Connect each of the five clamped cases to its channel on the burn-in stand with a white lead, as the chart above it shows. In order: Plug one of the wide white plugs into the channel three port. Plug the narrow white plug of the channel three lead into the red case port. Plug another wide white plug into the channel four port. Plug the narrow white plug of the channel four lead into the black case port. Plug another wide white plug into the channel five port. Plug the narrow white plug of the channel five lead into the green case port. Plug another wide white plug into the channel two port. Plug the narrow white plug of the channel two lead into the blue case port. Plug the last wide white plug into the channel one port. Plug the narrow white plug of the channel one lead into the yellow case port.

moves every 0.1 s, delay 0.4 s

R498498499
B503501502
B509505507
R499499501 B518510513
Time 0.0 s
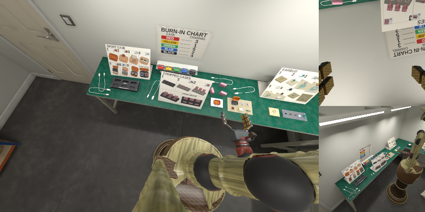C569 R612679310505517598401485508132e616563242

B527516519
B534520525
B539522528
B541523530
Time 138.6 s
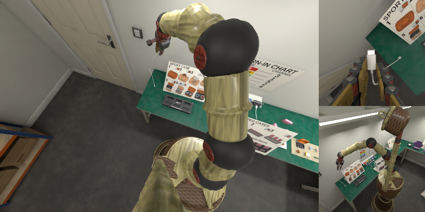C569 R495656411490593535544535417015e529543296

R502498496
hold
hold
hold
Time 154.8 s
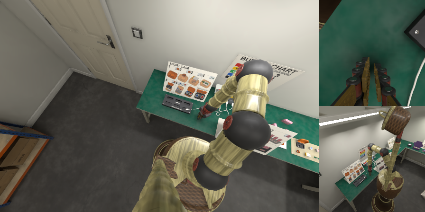C569 R587765328500600500461500592020e583591318

R500489499
R498479498
R494471496
R490470494e489475491
R489475494e488480490
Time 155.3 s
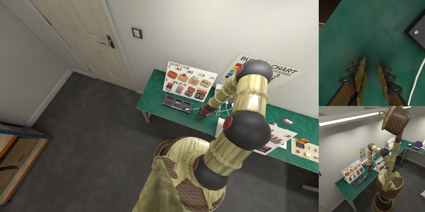C569 R587764328500600500461500592023e583590317

R490483495
R494491497
hold
hold
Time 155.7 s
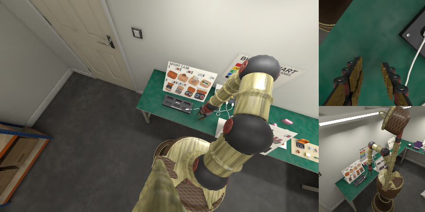C569 R584754327500600500461500592040e579579313

hold
R500498498
hold
hold
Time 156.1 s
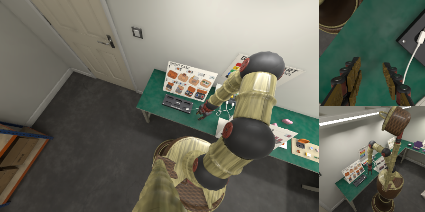C569 R582750326500600500461500592040e578577312

R493499510500506500481
R486500523500512500500
R479500534500517500500
R477501537500518500500
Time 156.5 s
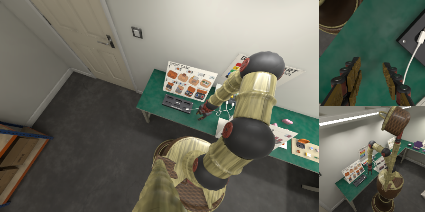C569 R582750326500600500461500592040e577577312

R479502534501517500500
R483506525501514500500
R491511514501509500500
R496514506
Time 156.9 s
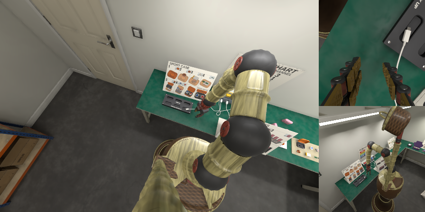C569 R575751338500600500481500598039e569579317

R500516500500501501500
R500514499
R501509499
R500502500501500500500
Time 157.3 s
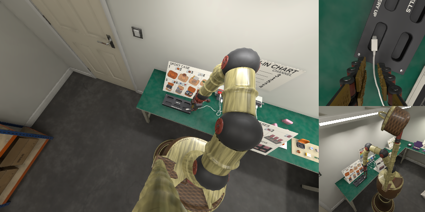C569 R570754345501600500495500600021e566584321

hold
R500501498500500500490
R500501498500500500490
R500501498500500500490
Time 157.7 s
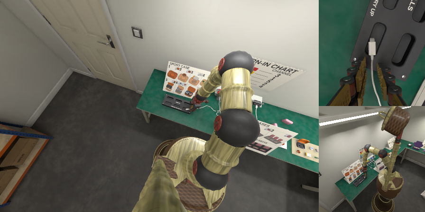C569 R570759346500600500495500600021e566587323

hold
R500501498500500500482
R501500497
hold
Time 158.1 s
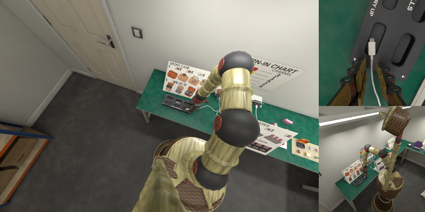C569 R570759346500600500495500600020e566587323

hold
hold
hold
hold
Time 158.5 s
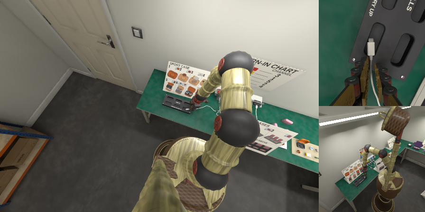C569 R570759346500600500495500600008e566588323

hold
hold
hold
R501488498
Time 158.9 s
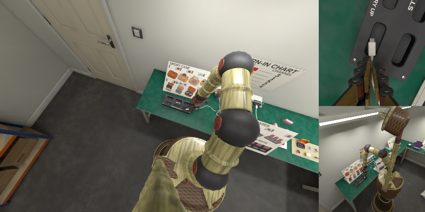C569 R570759346500600500495500600003e566588323

R502478496500499500500
R510476490501494500500
R519484480500489500500
R527493473500485500500
R530498472500484500500
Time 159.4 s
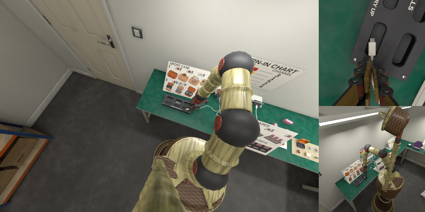C569 R570757345500600500495500600003e566584321

R527505472499485500500
R522510478500488500500
R514516484500492500500
R508520490500496500500
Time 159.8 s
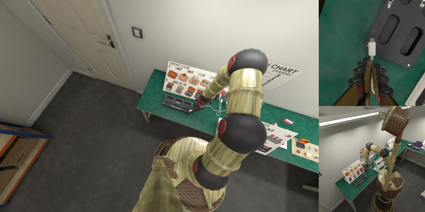C569 R578752338500600501479500598003e574580317

R504521495
R503518496500500500520
R502510497
hold
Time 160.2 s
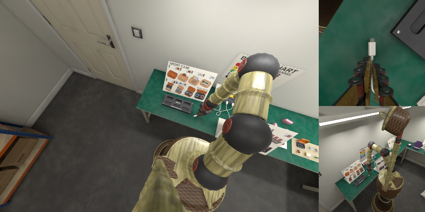C569 R585757330500600500465500594003e581585317

hold
hold
hold
hold
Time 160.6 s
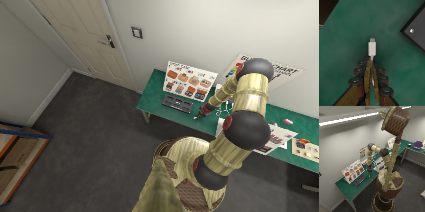C569 R587764329500600500465500594003e583590318

hold
R500497499500500500517
R500490499
R498481498
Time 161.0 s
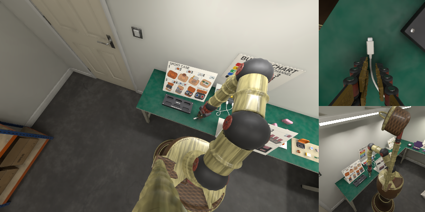C569 R587764329500600500465500594023e583590318

R494474497
R489474495
R488479495
R489485495
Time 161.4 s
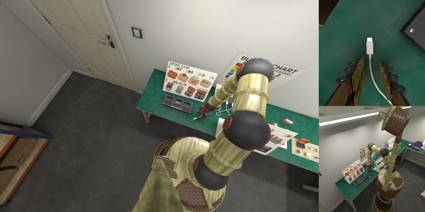C569 R586761329500600500465500594037e582587316

R494492496
hold
hold
hold
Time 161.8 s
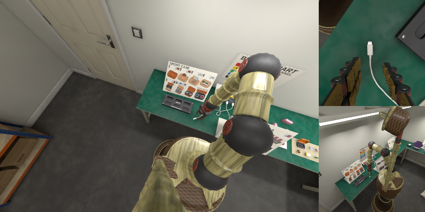C569 R583752328500600500465500594040e578579314

hold
hold
hold
R500498498
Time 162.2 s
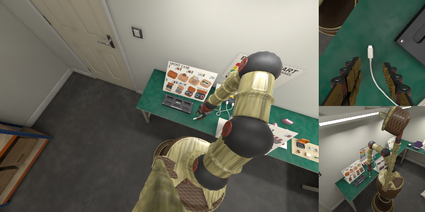C569 R581751327500600500465500594040e577578314

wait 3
R500509498500500500483
R500519497
R500523497500501500500e506525515
R501519499
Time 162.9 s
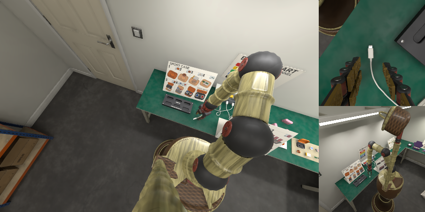C569 R581751327500600500465500594040e577578314

R501515499
R500514497
R500511498
R500509499
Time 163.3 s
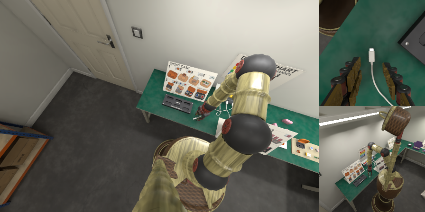C569 R581760326500600499465501594039e579587318

R500505499
R501502499
R501502499500500500490
R501502499500500500490
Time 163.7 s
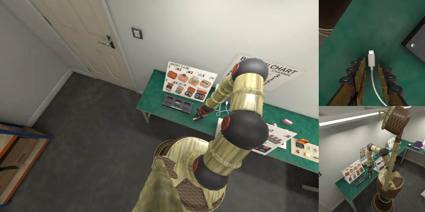C569 R581766326500600500465500594023e580593320

R501502499500500500490
hold
hold
R501502498500500500479
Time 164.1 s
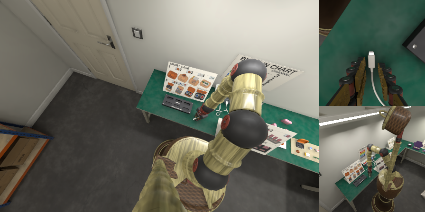C569 R582766327500600500465500594023e580593320

hold
hold
hold
hold
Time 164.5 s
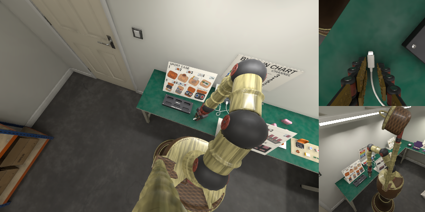C569 R582766327500600500465500594013e580593320

hold
hold
hold
hold
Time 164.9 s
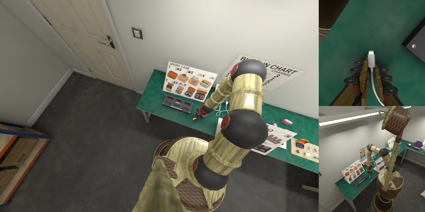C569 R582766326500600500465500594012e580593319

hold
hold
R501487498500501500500
R502474498500503500500
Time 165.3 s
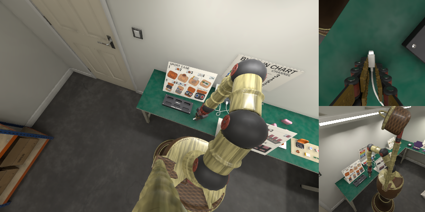C569 R582767326500600500465500594011e580593319

R508465503502511499500
R514467506504520499500
R520472510505528499500
R523478510506531500500
R525480511506533500500
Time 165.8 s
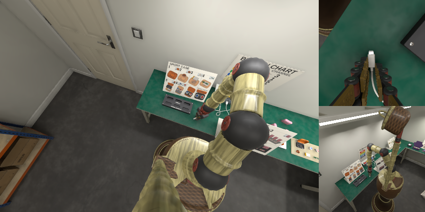C569 R582759326501600501471499596011e579585316

R525480511507533500500
R527480511506533500500
R530481513506532501500
R536483515505532501500
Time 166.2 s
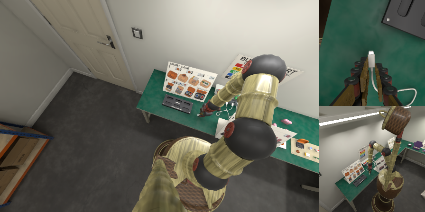C569 R590750331503600507507493600011e581577307

R541483517505533502500
R546485518504533502500e526494504
R550486520503533503500
R552485519502535503500
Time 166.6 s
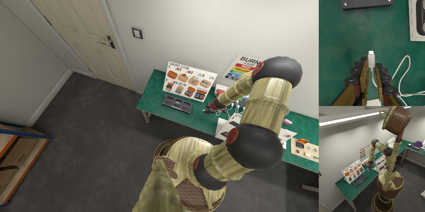C569 R601742337507599513551485585011e586572304

R553483519501537504500
R542489514499535506500
R534491513497533506500
R530491512496533506500
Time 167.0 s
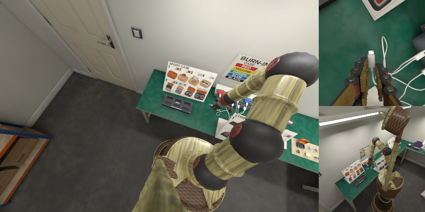C569 R618736345509599514583485554011e594569304

R527491510496532505500
R523494508496530505500
R520498507497526504500
R513510505498517502500
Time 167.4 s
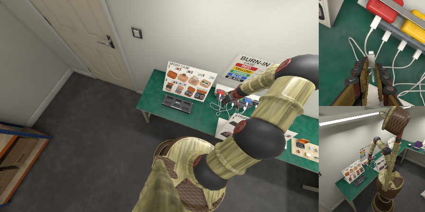C569 R635732352506600508599493509011e600572304

R507520504499509501500
R503520505
R502510508
R501502506
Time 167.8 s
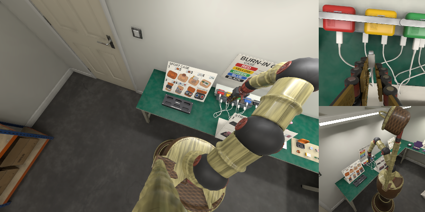C569 R644731355500600501595500470011e605578306

R499499502500500500500
hold
hold
hold
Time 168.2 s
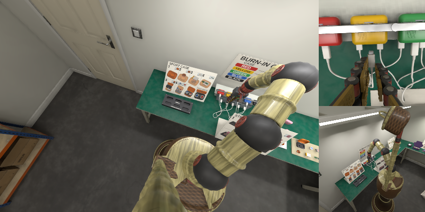C569 R646738358500600500594500466011e607584308

hold
hold
R498498500
hold
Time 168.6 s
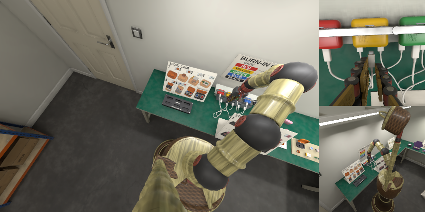C569 R646738358500600500594500466011e607584308

R498498500
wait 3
R500498501
R501498503
R501498504
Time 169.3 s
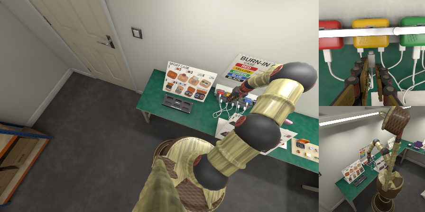C569 R646738359500600500594500466011e607584308

R501498504
R500498504
R501497505
R501497506
R502497507501500499500
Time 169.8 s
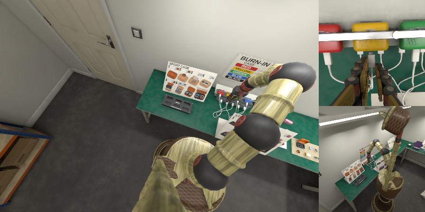C569 R647738360500600500594500466011e607585309

R502497509
R503496510
R504496511
R504495512
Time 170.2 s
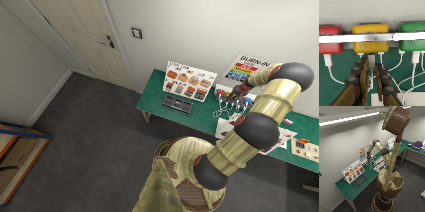C569 R647738362499600499594500466011e608586311

R504495511
R503495509
R502496506
R500497502
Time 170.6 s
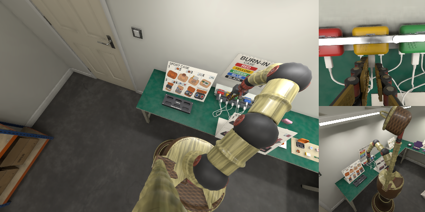C569 R648738363499600498594500465011e608588312

R499498500
R498498498
hold
hold
